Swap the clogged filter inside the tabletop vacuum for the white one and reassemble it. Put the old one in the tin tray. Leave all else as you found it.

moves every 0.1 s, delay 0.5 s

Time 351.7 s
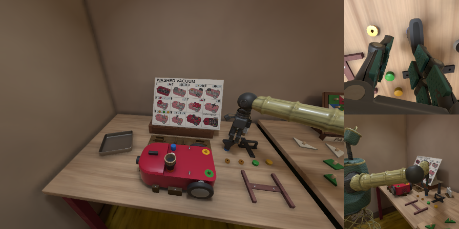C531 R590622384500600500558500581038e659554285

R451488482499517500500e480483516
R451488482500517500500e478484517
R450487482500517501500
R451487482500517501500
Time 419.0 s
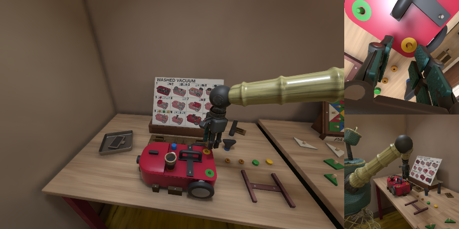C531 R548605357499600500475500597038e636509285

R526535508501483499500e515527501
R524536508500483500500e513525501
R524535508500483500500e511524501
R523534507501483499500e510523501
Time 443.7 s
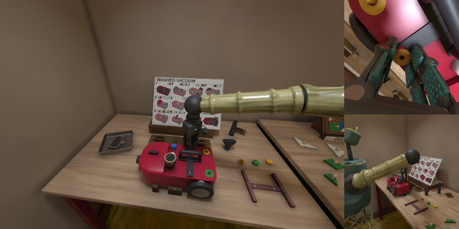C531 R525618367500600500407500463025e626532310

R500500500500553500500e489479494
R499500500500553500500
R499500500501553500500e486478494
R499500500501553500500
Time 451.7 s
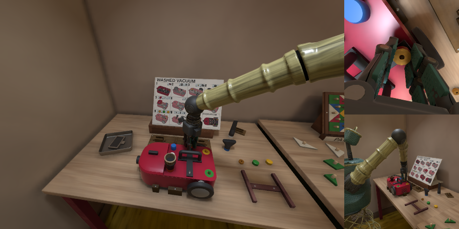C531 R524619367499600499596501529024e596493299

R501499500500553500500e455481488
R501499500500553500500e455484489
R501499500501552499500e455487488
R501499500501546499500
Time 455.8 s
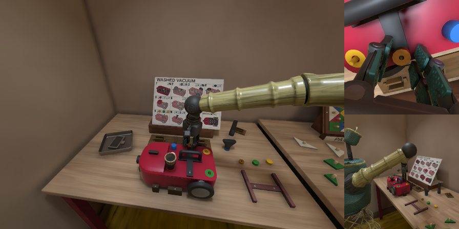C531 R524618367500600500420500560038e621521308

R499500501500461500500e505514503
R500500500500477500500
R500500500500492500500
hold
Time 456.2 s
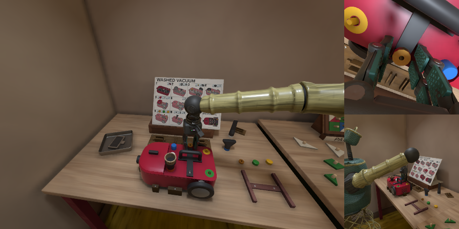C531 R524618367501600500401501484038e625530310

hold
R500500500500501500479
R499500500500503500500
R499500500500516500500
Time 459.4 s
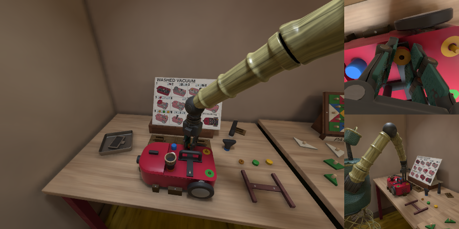C531 R525619367499600500570500429024e577481294

R501499500500536500500
R501499500500534499500
R501498499501530499500
R501498499500519499500
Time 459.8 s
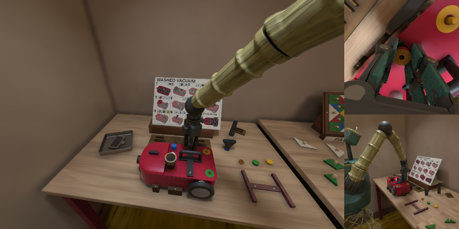C531 R524619367499600500531500405024e567477291

hold
R500500500500496500500
hold
hold
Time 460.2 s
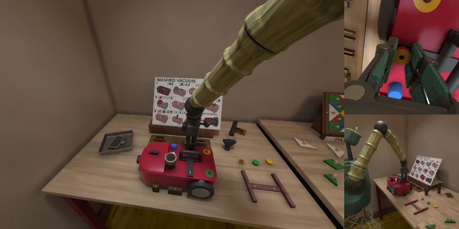C531 R524619367499600500480500402024e553474288

hold
hold
R500500499500499500512
hold
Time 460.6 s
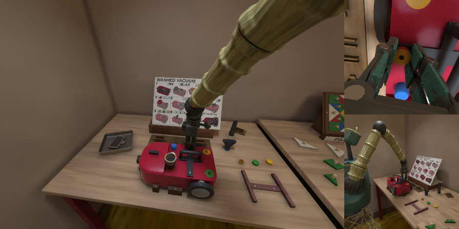C531 R524619367499600500472500404024e549474287

hold
hold
hold
hold
R501490500500499500500
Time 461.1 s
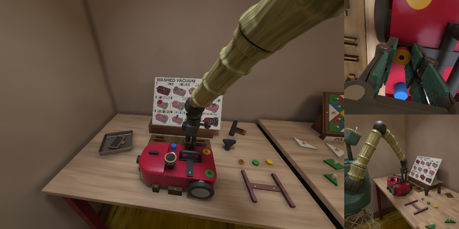C531 R524619367499600500472500404030e550474287

R503481500500497500503
R511482500500489500500
R521490500500480500500e534499497
R529498501500474500500e544503501
R533500501500470499500e548506502
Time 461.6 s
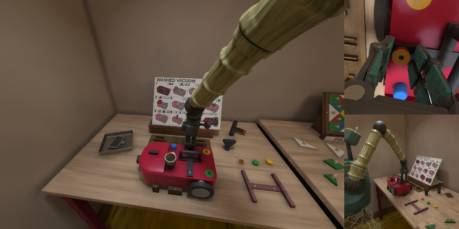C531 R524619366499600500473500404036e550474287

R533501500500468499500
R533501500500468499500
R534503500500468499500
R534503500499467500500e550514499
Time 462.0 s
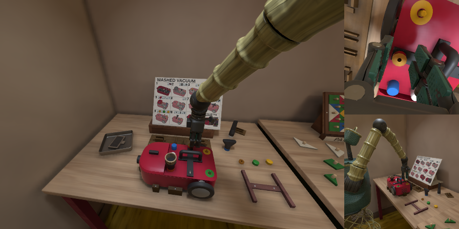C531 R533612367499600500500500400039e563472284

R532505500499468500500e550517499
R533507501500468499500e546518498
R532511500500468499500e543520499
R530513500500468499500e541521499
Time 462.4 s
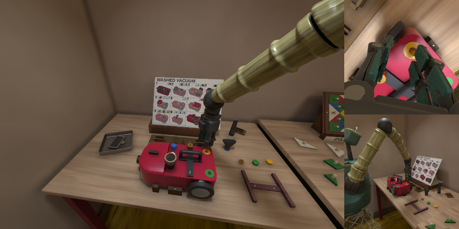C531 R548613367499600500548500412039e585476284

R529516501500467500500
R528519501500468500500
R527520500500468499500
R527519500500468499500e534526499
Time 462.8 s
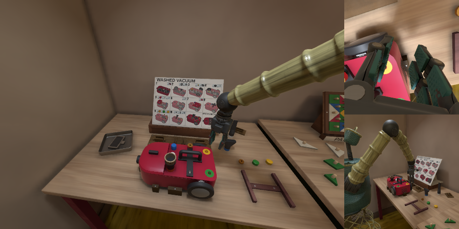C531 R560616367499600500580500440039e601482283

R527519501500468500500e535528497
R528520501500468500500e532528496
R527520501501468500500e529526495
R526519500501467499500e528526495
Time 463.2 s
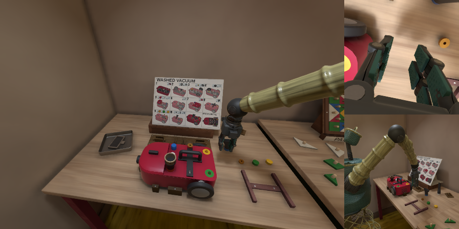C531 R573623367499600499599500486039e619492283

R526519500500468499500e525526495
R526519500500469500500e523525494
R524517500500472500500e520522494
R520514500500476499500e516518495
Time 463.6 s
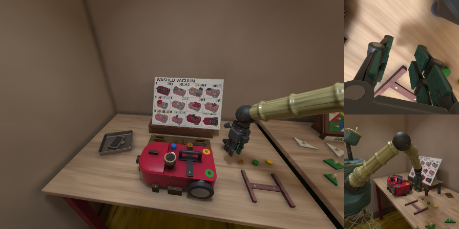C531 R587633367499600500591501541039e637507281

R514510500500483499500
R508507501500489500500
R503503500
hold
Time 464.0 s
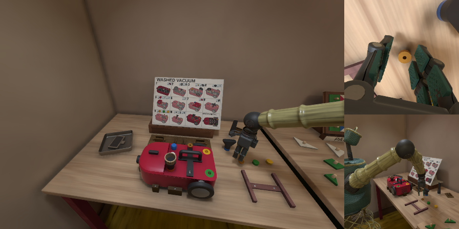C531 R597641367499600500567501574039e645516279

hold
hold
R498506498500500499500
R496512496
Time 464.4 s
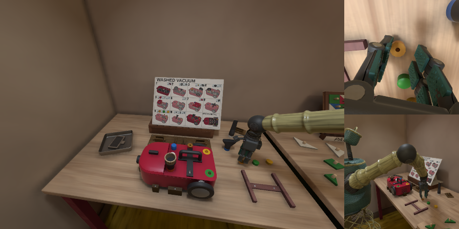C531 R603645368499600500547501588039e650522278

R497515497
R499514499501501500500
R499508500
R499502500500500500500
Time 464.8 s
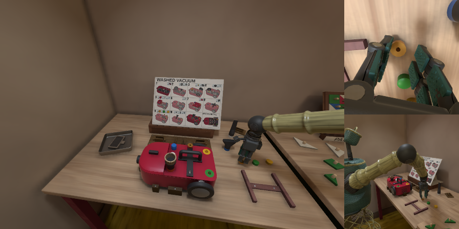C531 R603646367500600500548500588039e650523278

hold
hold
R500499500500500500479
hold
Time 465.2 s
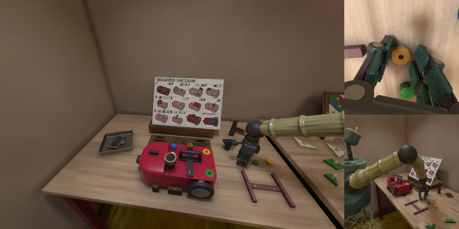C531 R602651366500600500548500588039e650524280

hold
hold
hold
hold
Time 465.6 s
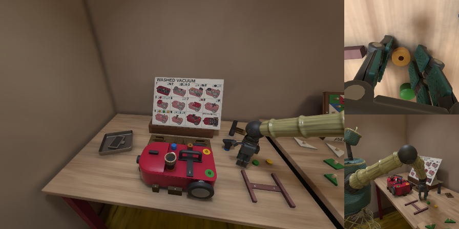C531 R602651366500600500548500588038e650524280

R496491498500497500490e502499496
R492483496500492500500e502495493
R484479493500485500500e500492493
R476478490500477500500e499492494
R469475487500471499500e498492494
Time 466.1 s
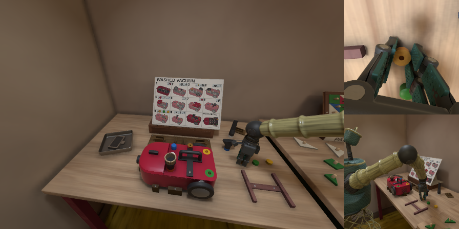C531 R602651366500600500548500588025e650524280

R466472486500468500500e498491494
R464471484499466500500e497491496
R464471485499466500500e497492497
R464472485499466500500e497493498
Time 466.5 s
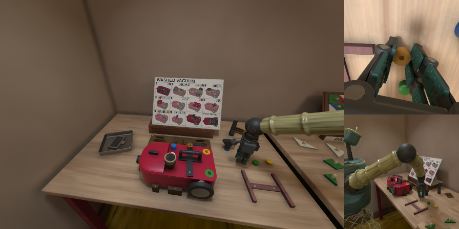C531 R597644364500600500532500595025e650522278

R464471485499466500500e496493499
R464471485500466500500e495493500
R464472485499466501500
R464472485499465501500
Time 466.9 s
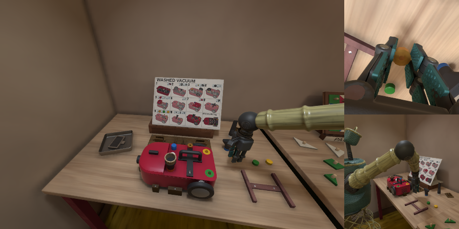C531 R582632358501600501483499599025e649518276

R465472485499466500500e493494504
R464471484500466500500e492495505
R464474485500466500500e491496507
R462480484499466500500e489497512
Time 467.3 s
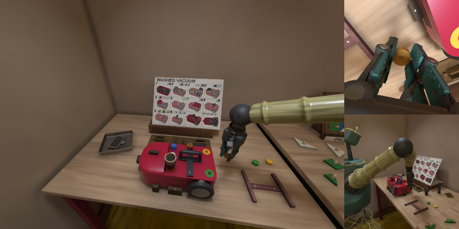C531 R566619351501600501436499577025e647514275

R459487483499466500500e486499518
R457493483499466501500
R457498482499467501500
R461500483500470500500
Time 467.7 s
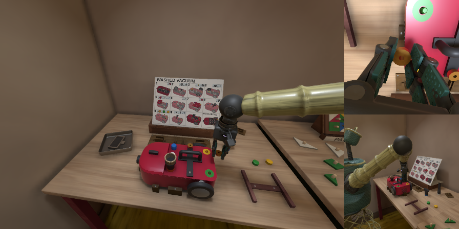C531 R551607344500600501406500534025e643511276

R467501486500475500500e484504521
R476505490499482501500
R486509494499489501500
R494506497500495501500
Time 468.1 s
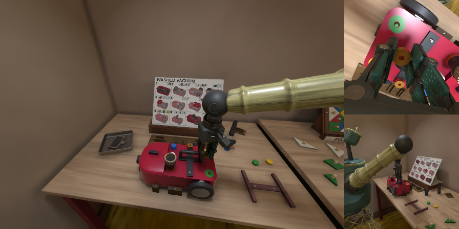C531 R531602336500600500403500476025e635510286

R498502499
hold
hold
hold
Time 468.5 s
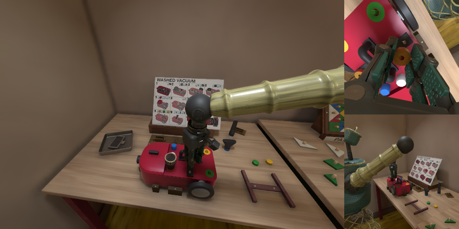C531 R520603331500600500413500450025e630511293

hold
R500506499500500499500
R500513499
R500518499
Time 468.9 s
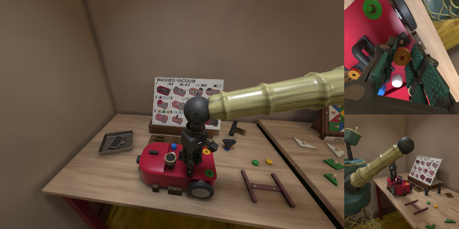C531 R519604331499600500415499448025e629512294

R500520499
R500519500
R499515501e498508508
R500508500e500506504
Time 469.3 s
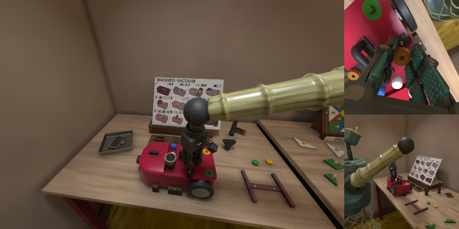C531 R520606331500600500415500448025e628512295

Re500502501
R500499499
hold
R499501500
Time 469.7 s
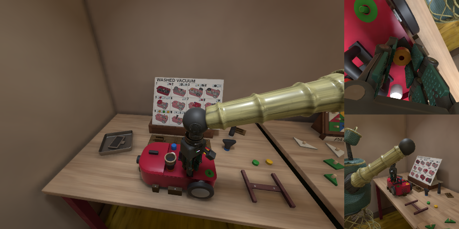C531 R519614331500600500415500448025e627514298

R500502500
R500504500
R500505500
R500506500
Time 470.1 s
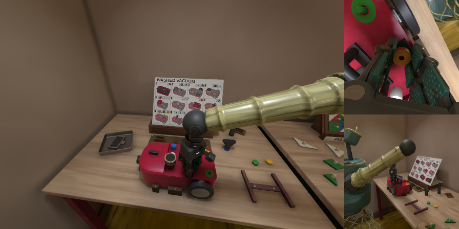C531 R519616331500600500415500448025e627516299

R499506500
R500500500
hold
hold
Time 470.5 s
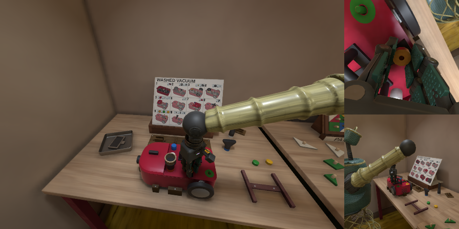C531 R520617331500600500415500448025e627516299

hold
hold
hold
R499500500500515500500
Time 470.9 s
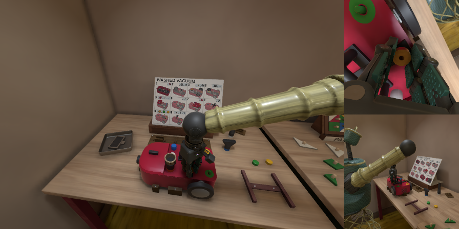C531 R520618331500600500415500448025e627516299

R499501500500532500500e491486496
R499502500500542500500
R500502500500548500500e486478493
R500502500500552500500
R500502500500552500500e482476491
R500502500500552500500
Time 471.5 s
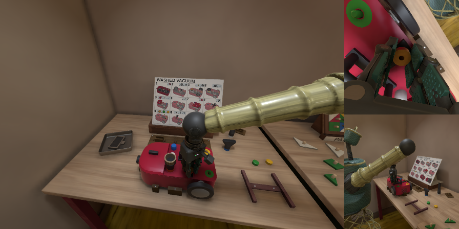C531 R519618331500600500407500463025e626515299

R500502500500552500500e479475490
R500502499500552500500
R500502500500552500500e474472488
R500502499500552500500
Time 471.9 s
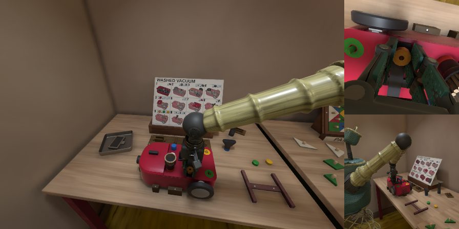C531 R520618331500600500410500543025e618502295

R500502500501553500500e468472486
R500502500501552500500
R500502500501551500500
R500502500501551500500
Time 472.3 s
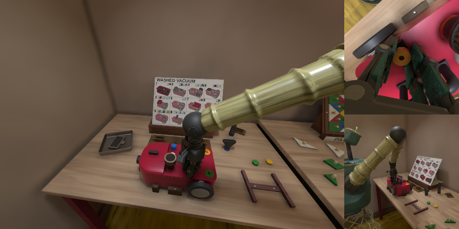C531 R520618331500600499458501591025e611494291

R500501500501551500500
R500500500501546500500e461480484
R500500500501537500513
R500500500501521500500
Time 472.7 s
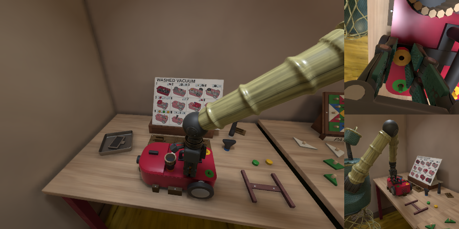C531 R519618331500600499545501589025e594479283

R500499500501504500500
R500499500500485500500
R500500500500469500500
R500501500500458500500
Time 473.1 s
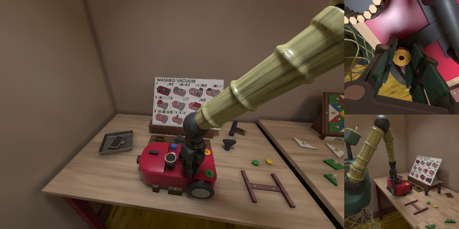C531 R520618330500600499589501547026e581471278

R499501499500451499500e541524518
R500500500500449499500
R500500501500449500500
R500500500500449500500
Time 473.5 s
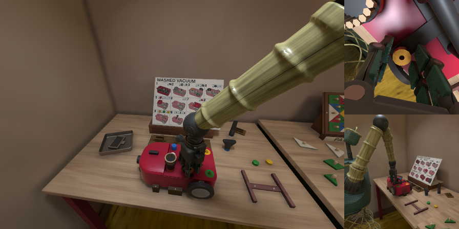C531 R520618330499600500582500557038e582471278

R500501500500449500500e533530517
R499501500499449499500
R500501500500448499500e527530515
R500500500500449500500
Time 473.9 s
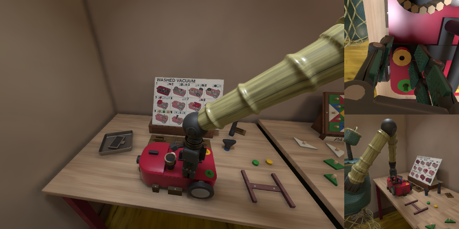C531 R519618330500600500520500598038e599482285

R500500500500448500500
R499500500500448500500e520528512
R499500500499449500500
R500500500500449500500e516526509
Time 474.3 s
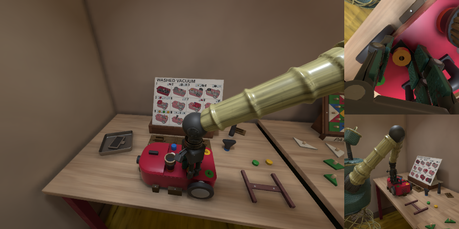C531 R519618330500600500453501588038e609492290

R500500500500450500500
R499500500500454499500e511522509
R499501500500463499500
R499501500500479500500
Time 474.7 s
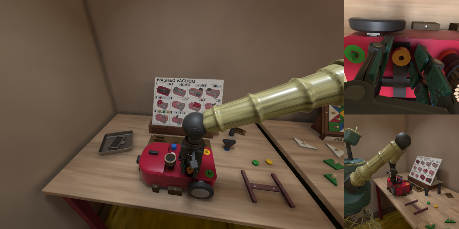C531 R520618330500600500402500519038e622507296

hold
hold
hold
R500500500
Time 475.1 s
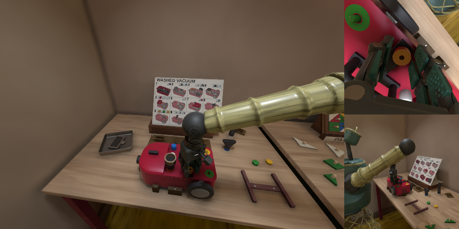C531 R520618331501600500412501453038e627516300

hold
hold
R500500500
hold
hold
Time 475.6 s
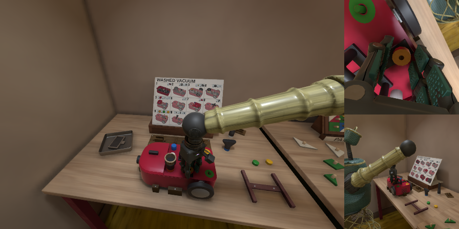C531 R519618331500600500415500448038e627517300

R500500500500500500480
R500500500500502500500
R500500500500516500500
R500500500500531500500e493487496
R500500500500543500500
R500500500500550500500e487478492
R500500500500553500490
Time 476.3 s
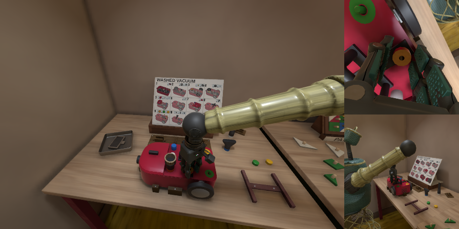C531 R520618331500600500415500448038e627517300

R500500500500553501500e484475490
R500500500500553501500
R500500500501553500500e480473488
R500500500501553500500
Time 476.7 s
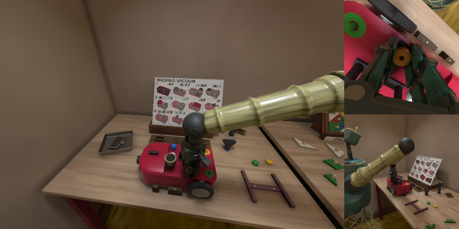C531 R520618331500600500400500497024e623509297

R500500500501554501500
R500500500501553500500e471470485
R500500500501552500500
R500500500501553500500
